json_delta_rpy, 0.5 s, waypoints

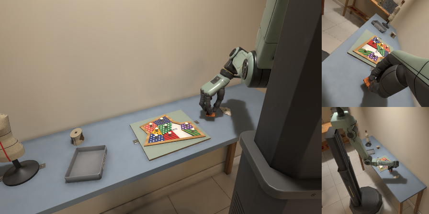R 464 42 56, 0 0 -100, -27 96 0, 4, tips 19 44 149, 31 65 150, 8 69 149, -13 49 77. Base. Camera -335 251 552, 86 3 -51, 1 -100 -5

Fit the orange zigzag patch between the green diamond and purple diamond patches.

{"arm": {"position": {"x": 12.7, "y": 47.4, "z": 20.9}, "rotation": {"roll": 0.3, "pitch": -0.1, "yaw": -39.5}, "grip": 0.02, "thumb": {"thumb_x": 0.1, "thumb_y": 1.0, "thumb_z": -0.5}, "index": {"index_x": -0.2, "index_y": -0.6, "index_z": -0.2}, "middle": {"middle_x": 0.0, "middle_y": -0.2, "middle_z": -0.4}, "ring": {"ring_x": 0.0, "ring_y": -0.4, "ring_z": 0.3}}}
